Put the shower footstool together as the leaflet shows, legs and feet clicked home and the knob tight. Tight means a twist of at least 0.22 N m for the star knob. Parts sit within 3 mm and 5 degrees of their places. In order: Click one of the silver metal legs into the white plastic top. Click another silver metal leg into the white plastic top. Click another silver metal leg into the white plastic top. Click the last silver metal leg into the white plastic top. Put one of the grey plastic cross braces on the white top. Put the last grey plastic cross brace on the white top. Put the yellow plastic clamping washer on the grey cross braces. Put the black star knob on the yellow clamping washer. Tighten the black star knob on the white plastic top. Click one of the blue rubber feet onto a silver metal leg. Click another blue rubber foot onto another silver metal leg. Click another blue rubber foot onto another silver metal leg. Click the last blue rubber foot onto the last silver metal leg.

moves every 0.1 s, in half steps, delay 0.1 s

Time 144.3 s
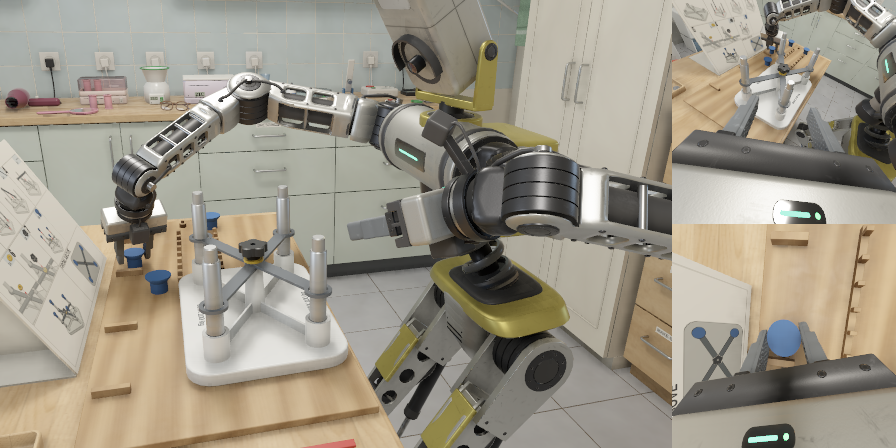C521 R398619512476589538584500554041e454544543 L511559406442540571578500563068e611554379

R503454494500498500500
R508442488500494500500
R514432478500484500500
R521426465500476500500
R526424453500470500500
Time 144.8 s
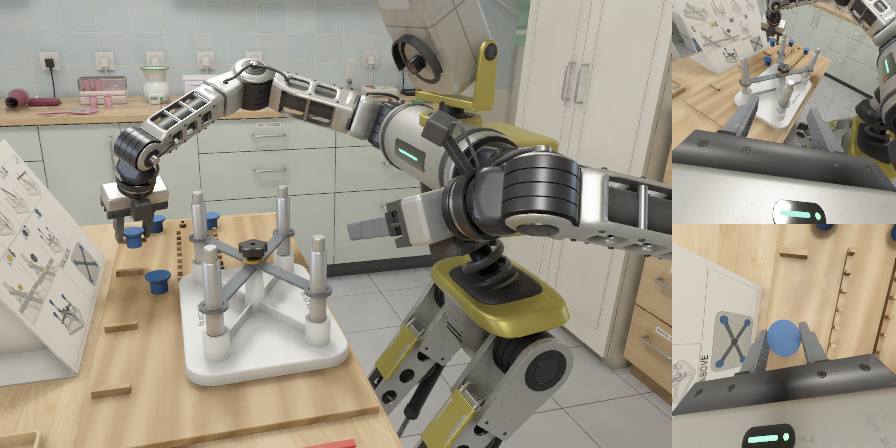C521 R400605509473589536580500560041e456537545 L511559406442540571578500563068e611554379

R532424446500464500500
R535426443500462500500
R535426440500462500500
R535430440500462500500e518458489
R536436439500462500500
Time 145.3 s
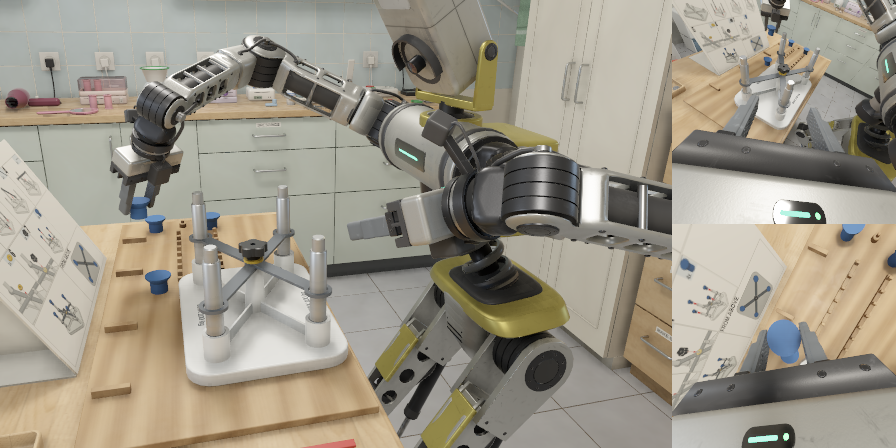C521 R409585494462589525556500583041e460526545 L511559406442540571578500563068e611554379

R538446440500460500500
R536460441500460497500
R535474440499462499500
R536484439500462500500
R538488440500462500500
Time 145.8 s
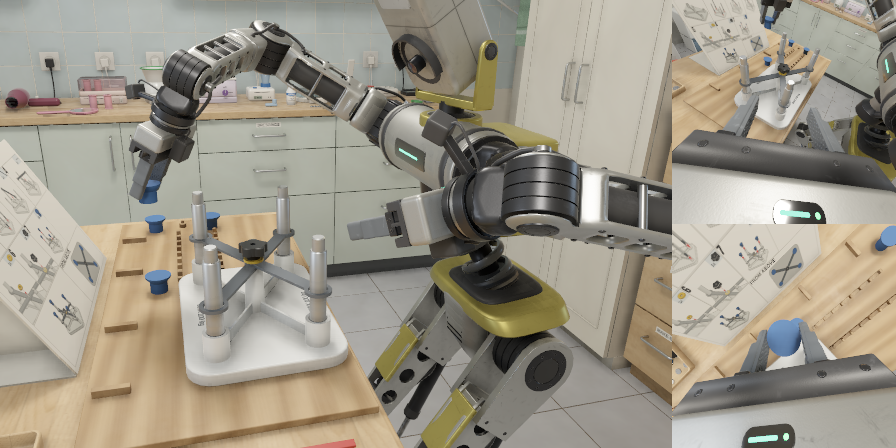C521 R419574478456589510522500597041e463519542 L511559406442540571578500563068e611554379

R538490440500462500500
R538492440500462500500
R538492440500462500500
R538492440500460500500
R538492440500460500500
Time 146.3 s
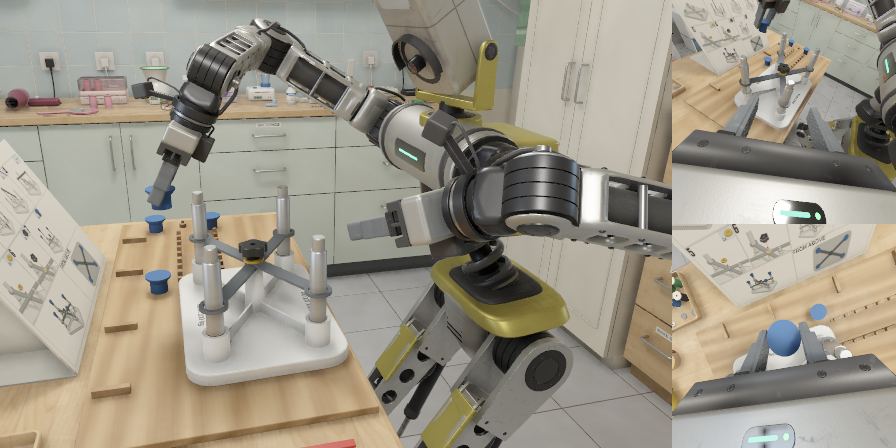C521 R429571462455589495487499599041e464518537 L511559406442540571578500563068e611554379

R539492441499462499500
R539490441499462499500e504496477
R541488440500462500500
R541486440500462500500
R541488440499460499500
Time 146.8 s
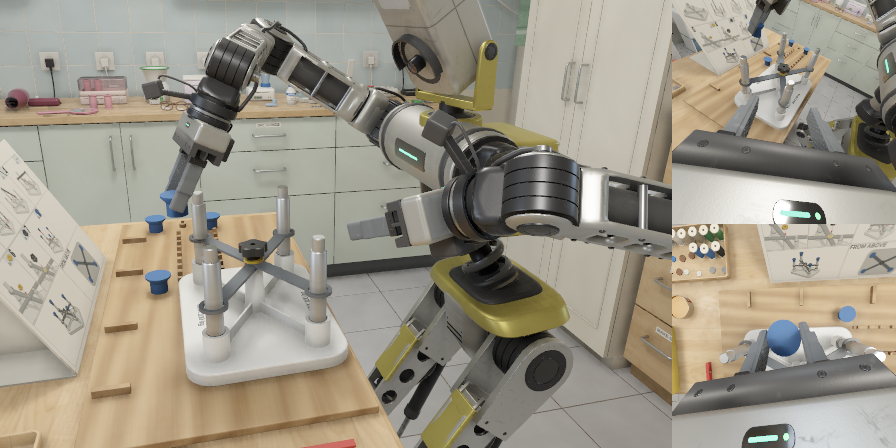C521 R440568446460589480453499588041e464518531 L511559406442540571578500563068e611554379

R539488441500460500500
R539486441500462500500
R542488441500462500500
R538494446499464499500
R533498451497468500500
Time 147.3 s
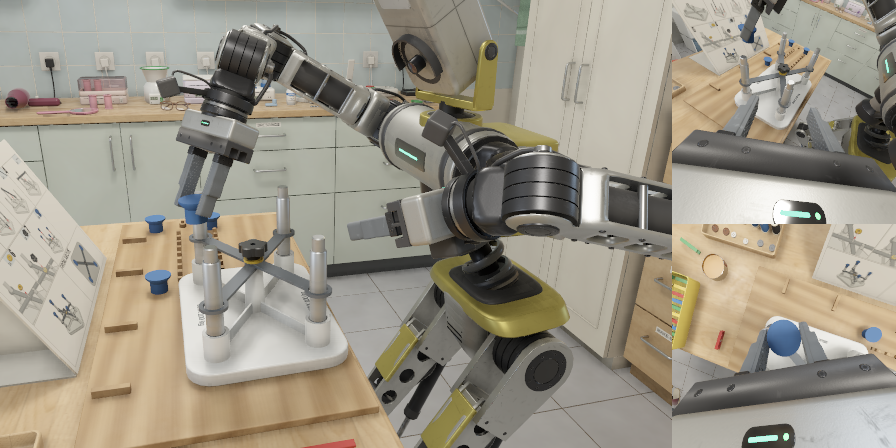C521 R451565431470590467425499566041e465520522 L511559406442540571578500563068e611554379

R525506463499476501500
R519514476500484500500
R511516488500492500500
R504514496
R500508500
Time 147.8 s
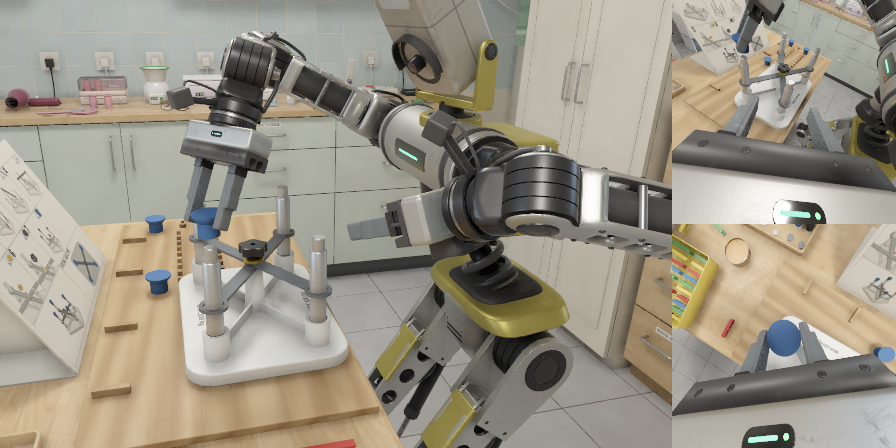C521 R456568424476589462415500553041e465523516 L511559406442540571578500563068e611554379

hold
hold
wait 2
R500504500
R500510500
R500516500
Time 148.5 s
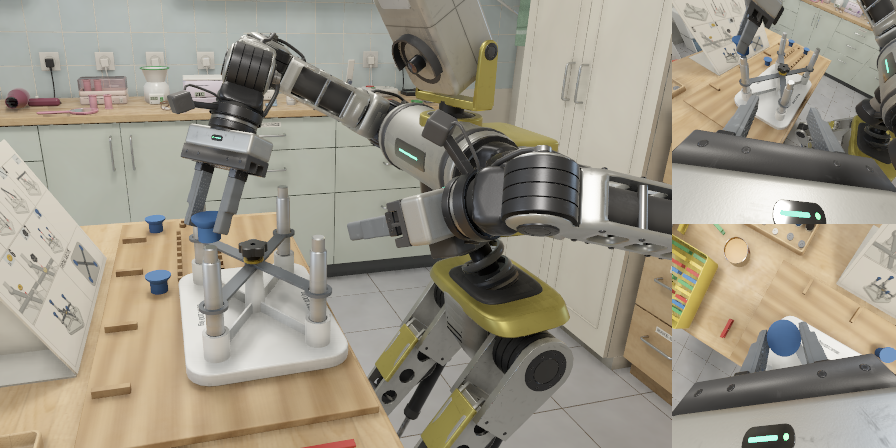C521 R456569424476589462415500553041e465523516 L511559406442540571578500563068e611554379

R500518500
R500520500500500500497
R500520500
R500518500
R500516500
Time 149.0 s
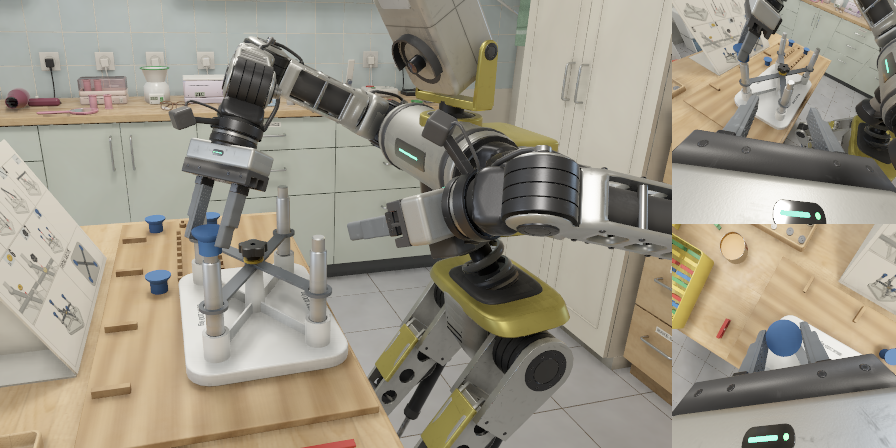C521 R456574424476589462415500553044e464525516 L511559406442540571578500563068e611554379

R500510500500500500504
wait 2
R500498500500500500490
hold
R500500500
R500510500
R500520500
